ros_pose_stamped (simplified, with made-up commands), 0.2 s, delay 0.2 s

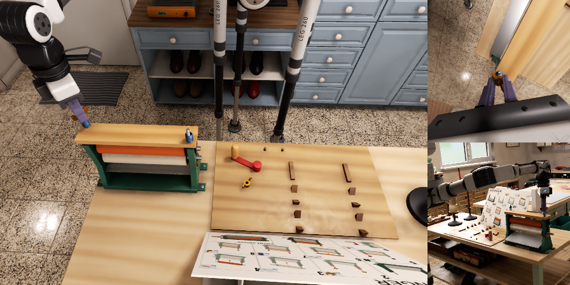R 758 -254 249, 0 0 -100, 52 86 0, 18. Base. Camera 1031 214 707, -55 -25 -80, -38 92 -2
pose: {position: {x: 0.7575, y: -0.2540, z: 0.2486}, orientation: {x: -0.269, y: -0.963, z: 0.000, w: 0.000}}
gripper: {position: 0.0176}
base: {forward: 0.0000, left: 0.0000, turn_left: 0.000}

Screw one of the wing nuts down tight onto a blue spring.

pose: {position: {x: 0.7583, y: -0.2544, z: 0.2477}, orientation: {x: -0.695, y: -0.719, z: -0.003, w: 0.000}}
gripper: {position: 0.0097}
base: {forward: 0.0000, left: 0.0002, turn_left: 0.000}
